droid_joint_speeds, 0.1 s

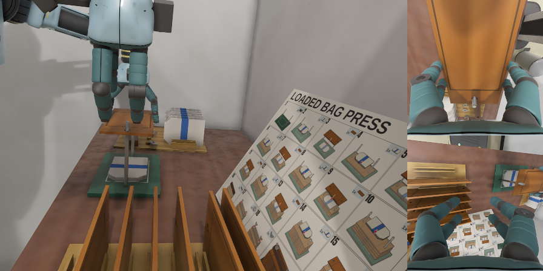R joints 99 69 -89 104 114 -86 -60, 449 -247 265, -4 37 -93, -10 92 37, 50, tips 19 -33 131, 19 33 131, -19 33 131, -19 -33 131. L joints 73 46 -78 118 -101 96 -105, 404 139 153, 0 1 -100, -100 -8 0, 107, tips 19 61 131, 19 -62 131, -19 -62 131, -19 61 131. Torso joints 740. Base. Camera 517 -639 333, 10 96 -27, 99 -7 10

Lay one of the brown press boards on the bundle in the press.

[0.00, 0.00, 0.00, 0.00, 0.00, 0.00, 0.00, 0.54, 0.000, 0.000, 0.000, 0.000, 0.000, 0.000, 0.000, 0.000, 0.000, 0.000, 0.000, 0.000, -0.30, -0.02, -0.24, -0.14, -0.39, -0.35, -0.06, 0.18, 0.000, 0.000, 0.000, 0.000, 0.000, 0.000, 0.000, 0.000, 0.000, 0.000, 0.000, 0.000, 0.000, 0.000, 0.000, 0.00]
